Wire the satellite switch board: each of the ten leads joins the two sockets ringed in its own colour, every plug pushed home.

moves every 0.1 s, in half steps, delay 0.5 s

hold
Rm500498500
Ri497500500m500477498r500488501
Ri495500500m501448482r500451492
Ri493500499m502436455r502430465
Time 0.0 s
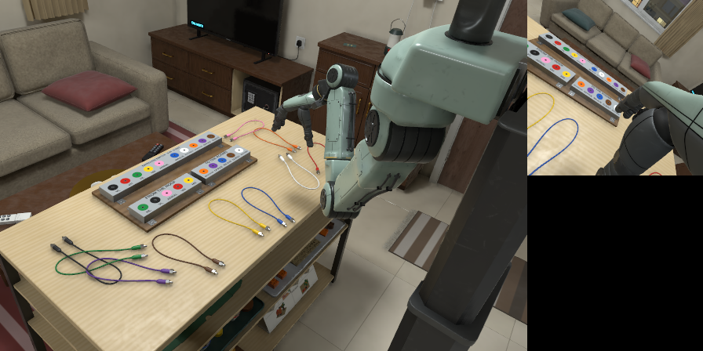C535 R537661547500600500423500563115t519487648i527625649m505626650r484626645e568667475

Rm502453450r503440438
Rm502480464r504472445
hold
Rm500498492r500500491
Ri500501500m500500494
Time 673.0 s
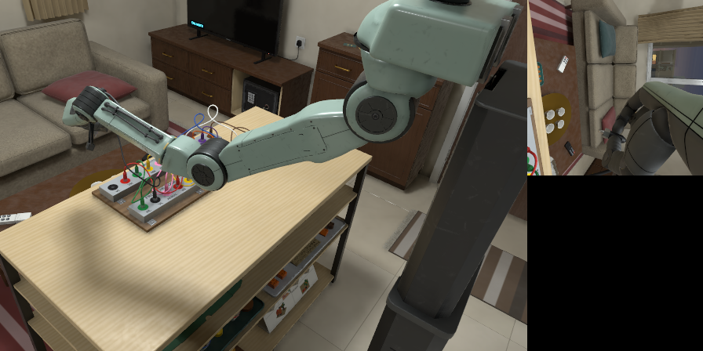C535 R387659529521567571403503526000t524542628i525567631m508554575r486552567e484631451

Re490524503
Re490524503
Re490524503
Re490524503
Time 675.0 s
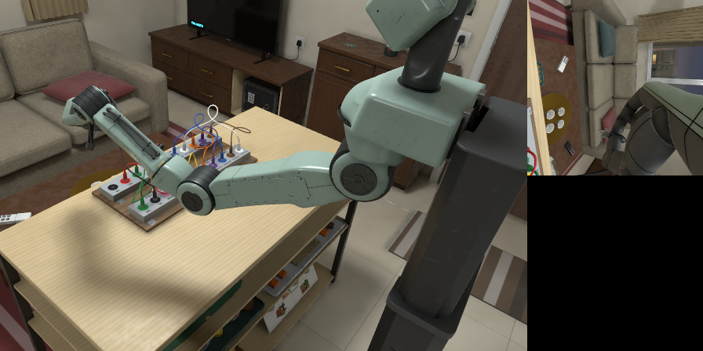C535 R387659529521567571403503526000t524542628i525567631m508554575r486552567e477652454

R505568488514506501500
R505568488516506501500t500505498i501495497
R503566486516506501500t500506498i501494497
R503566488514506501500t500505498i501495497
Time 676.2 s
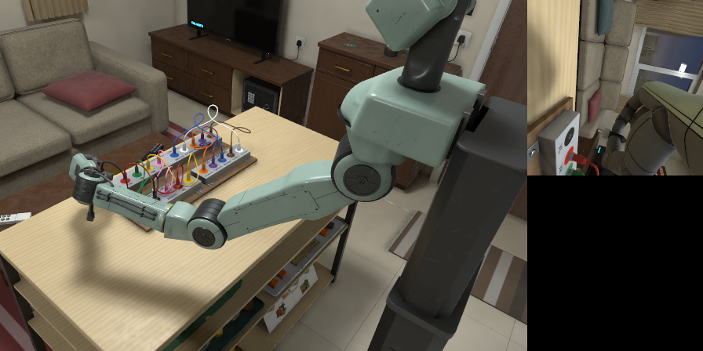C535 R390696523529545584407492537000t524542628i525567631m508554576r486552567e485668441

R505530512505494490500
R509534519507492488500
R511530525507492490500
R513522525
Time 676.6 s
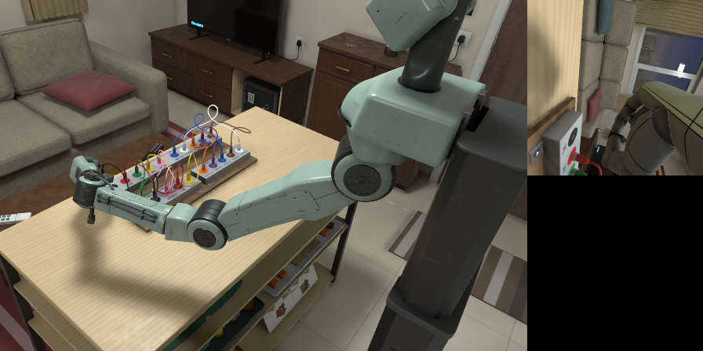C535 R390697523529545584407492537000t524542629i525567631m508554576r486552567e485668441

R511516523502498498500
R507512516
R504510508
R502508502
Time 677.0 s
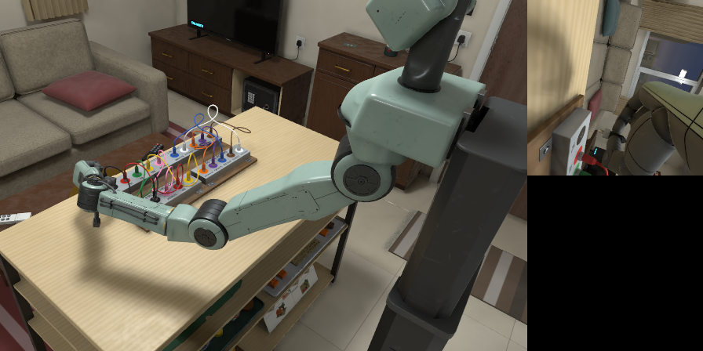C535 R391702526529541587406496533000t524542629i525567631m508554575r486552567e486669442

R502508500
R500508500
R500508500
R500506500
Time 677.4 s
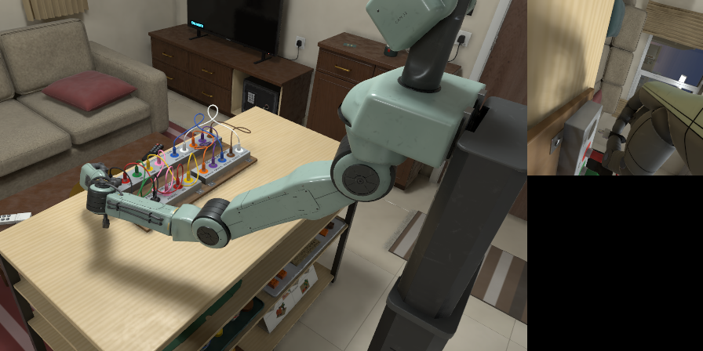C535 R393706531528538588405498531000t524542629i525567631m508554575r486552567e487670445

R500506500
hold
Ri501494497m500500501
Rt501507497i501493497
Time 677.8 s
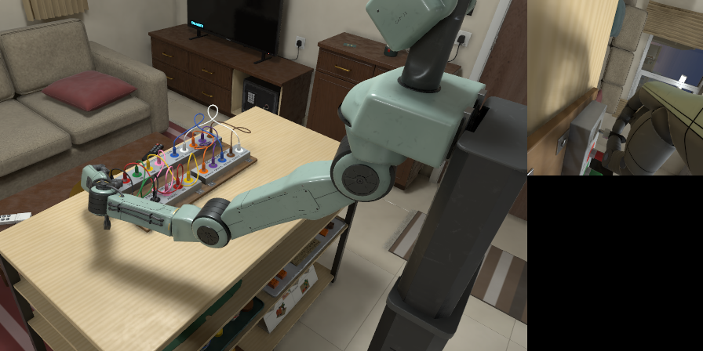C535 R393708531528538588405498531000t524542629i525567631m508554575r486552567e487670445

Rt501508496i501492496
Rt502510495i502490495
Rt502516492i503485491
R502504500t503517491i504484490
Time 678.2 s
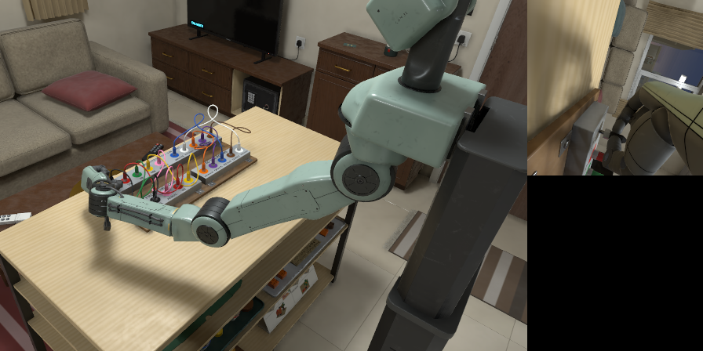C535 R393709531528538588405498531000t523542629i525567631m508554575r486552567e487669445

R502510500t502518490i503483489
R502514500t503518490
R502512500i504483490
hold
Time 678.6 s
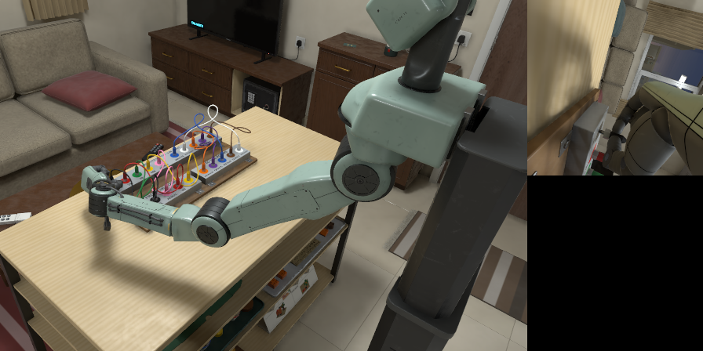C535 R393709531528538588405498531000t523542629i525567631m508554576r486552567e487669445

hold
hold
R502514500t504521488i505480487
R504520498
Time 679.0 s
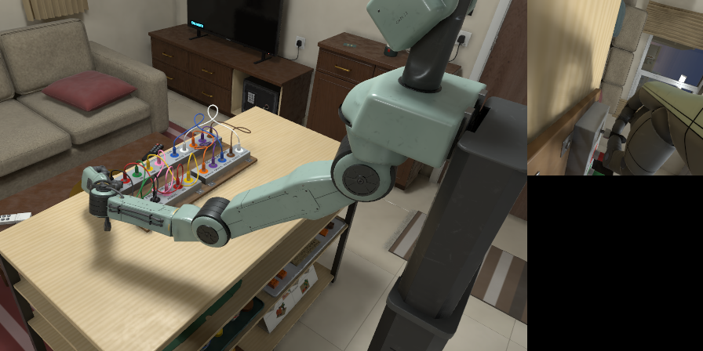C535 R393709531528538588405497531000t523543629i525567631m508554576r486552567e487669445

R504524498
R506528498i505479486
R506532498
R506530498
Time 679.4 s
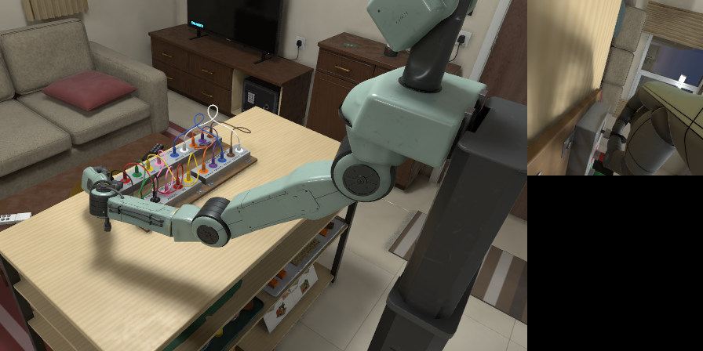C535 R393709531528538588405497531000t523543629i525567631m508554576r486552567e487669445

R508534498t503521488
R510538499
hold
hold
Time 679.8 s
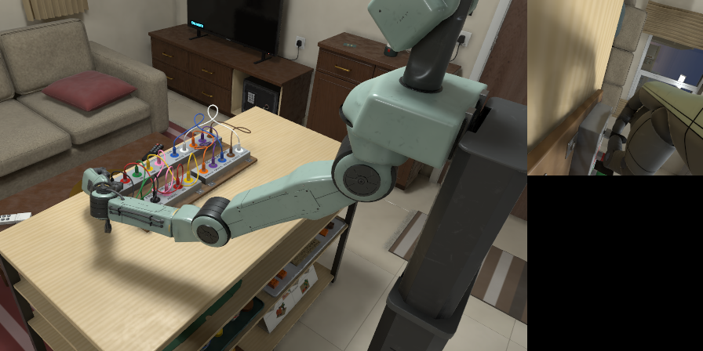C535 R394711531527538588405497531000t522543629i524567631m508554576r486552567e487669445

R506528500
R504518500
R504516500
hold
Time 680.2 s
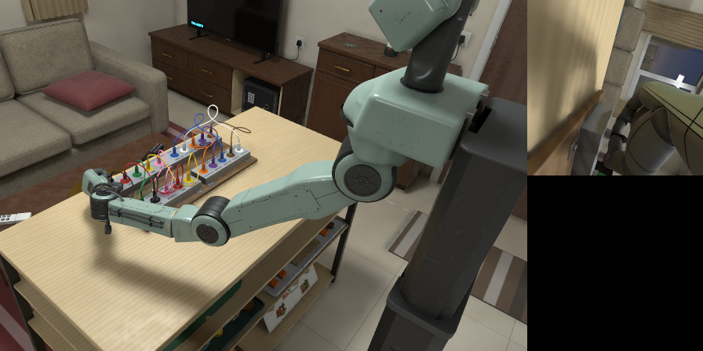C535 R394711531527537589405496531000t522544628i524568631m508554576r486552567e486669445

hold
R504506500t503517490i504481488m500500499
R502498500t502513493i503485492r500501499
R502494500t501509495i502489494
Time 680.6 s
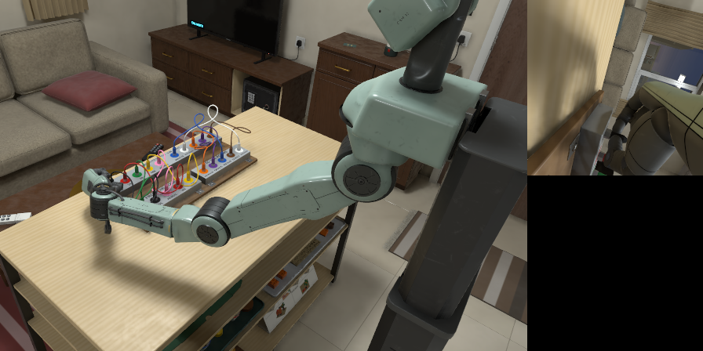C535 R393711531528538588405496531000t522544629i524567631m508554576r486552567e487669445

R502488498t501507496i502491495
R502484500500500500500t500505497i501492496
R502480500t499504498i501493497r500499501
R500480500t499503498i501494497m500500501
Ri501495497r500499502
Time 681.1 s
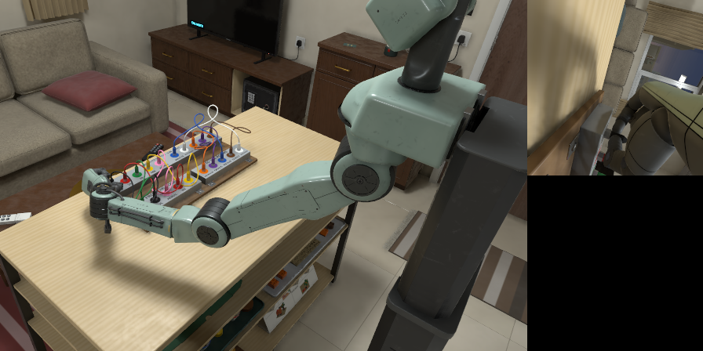C535 R393711531528538588405497531000t522543629i525567631m508554575r486552567e487670445

R500490500t499503498m500499503r500499502
Ri501496498m500499503r500499503
Rt499502499m500499504
R502498498r500499503
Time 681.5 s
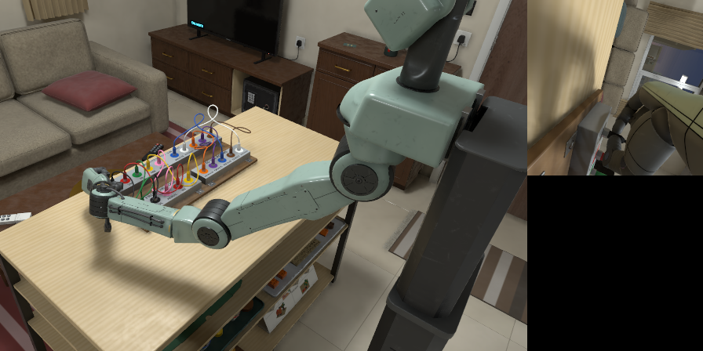C535 R394710531528538588405498531000t523543629i524567632m508554575r486552567e488670444

R502500498t499502499i500497499r500499501
Rt500501500i500499500m500500499r500500499
R502502500t500499500i500500499m500500498
Ri500501500
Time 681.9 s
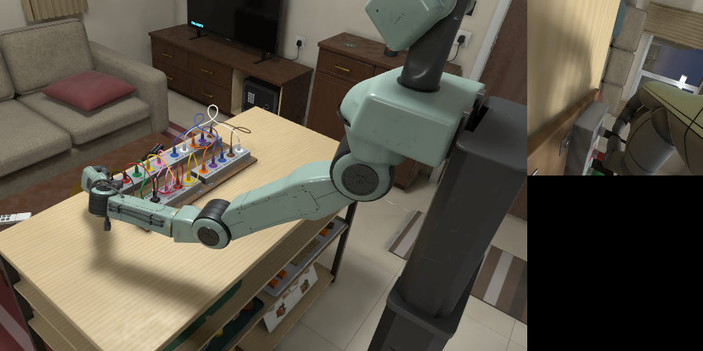C535 R394708531528538588405498531000t523542629i525567631m508553578r486551569e488670444

Rt500498500
Ri500501500
Rt501496500i500503500
Ri499505500
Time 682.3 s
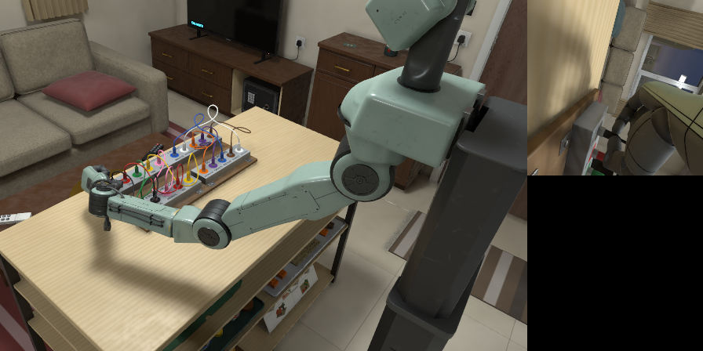C535 R394708530528538588405497531000t523542629i525567632m508553580r486550571e488670444

Rt500498500i499505500
Rt499500500i499504499m500500504r500499504
R498498496t499501500i500501499m500500507r500499506
R495494484m500500507r500499507
R490490469m500500506r500499505
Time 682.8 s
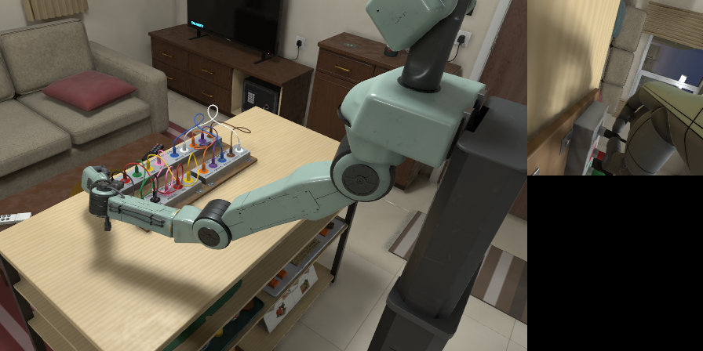C535 R394709530528538588405498531003t523539629i525570632m508553578r486550570e488670444

R486482459m500500504r500499504
R485472453m500500503
R483460443
R480450437
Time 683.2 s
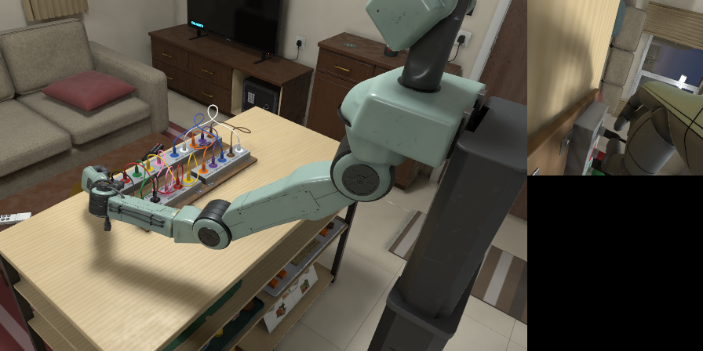C535 R394708530528538588405498531006t523538629i524574631m508553583r486549575e488670444

R478442431m500500501
R478440431
R478442431
R480446435
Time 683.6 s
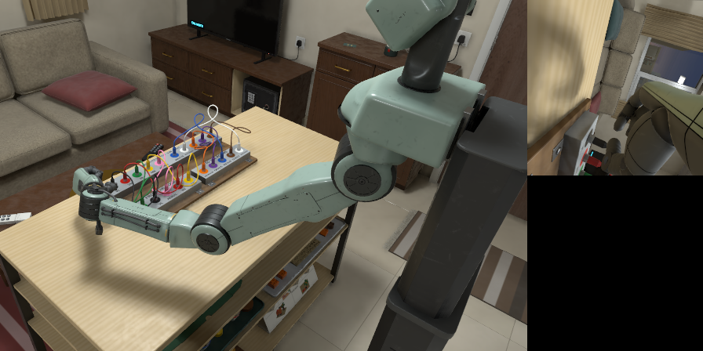C535 R390703520528538588405497531006t523539629i524574631m508553589r486548579e487671440

R483458449
R488470463
R495484484
R498494496
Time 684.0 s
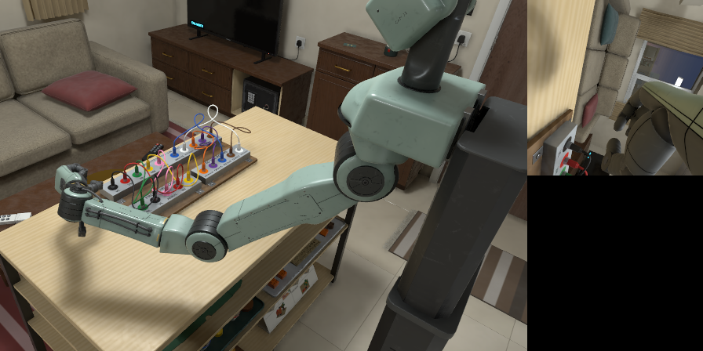C535 R386691505527538588405497531006t523539629i524574631m508553590r486548579e485670433

hold
hold
hold
hold
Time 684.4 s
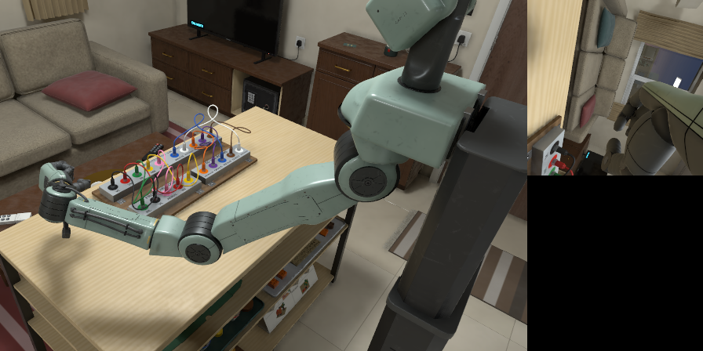C535 R382682495528538588405497531006t523539629i524574631m508553590r486548579e481667428

hold
hold
hold
hold
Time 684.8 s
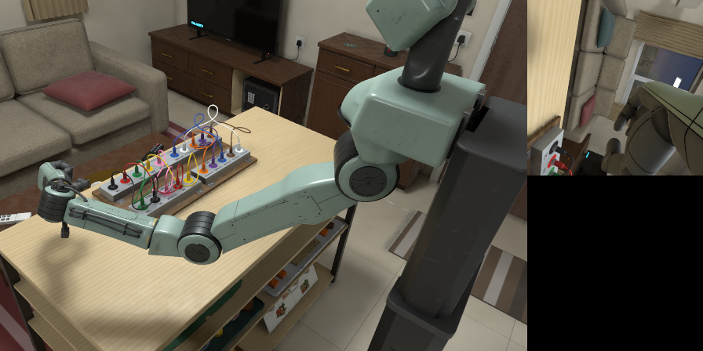C535 R382682495528538588405498531006t523539629i524574631m508553590r486548579e481667428

hold
hold
hold
hold
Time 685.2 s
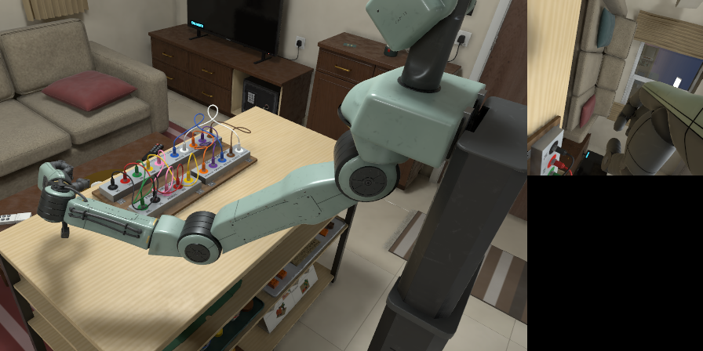C535 R382682495528538588405498531006t523539629i524574631m508553590r486548579e481667428

done
